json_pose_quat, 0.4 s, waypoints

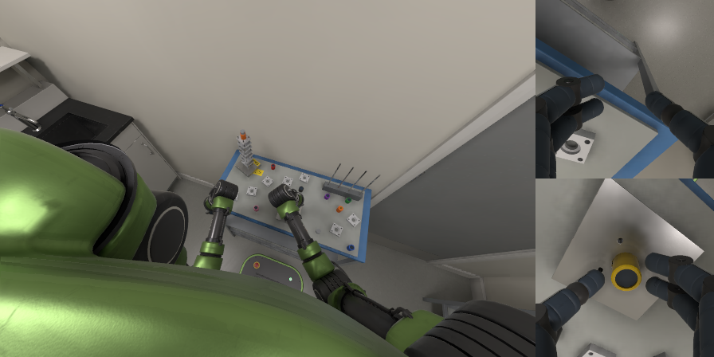R 412 22 62, -1 2 -100, -64 77 2, 35, tips 0 -26 145, 12 25 147, -12 26 147. L 284 340 58, 0 0 -100, -50 87 0, 35, tips 0 27 145, 12 -25 147, -12 -25 147. Base. Camera 94 24 910, 46 17 -87, 34 -94 0
{"right": {"position": [0.412, 0.022, 0.062], "rotation": [0.001, 0.340, -0.940, -0.011], "gripper": 0.035, "thumb": [0.000, -0.026, 0.145], "index": [0.012, 0.025, 0.147], "middle": [-0.012, 0.026, 0.147]}, "left": {"position": [0.284, 0.340, 0.058], "rotation": [0.000, 0.257, -0.966, 0.001], "gripper": 0.035, "thumb": [0.000, 0.027, 0.145], "index": [0.012, -0.025, 0.147], "middle": [-0.012, -0.025, 0.147]}, "base": [0.000, 0.000, 0.000]}

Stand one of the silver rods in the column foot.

{"right": {"position": [0.438, 0.046, 0.082], "rotation": [-0.080, 0.275, -0.953, -0.101], "thumb": [0.000, -0.027, 0.145], "index": [0.012, 0.026, 0.147]}, "left": {"position": [0.283, 0.340, 0.058]}}
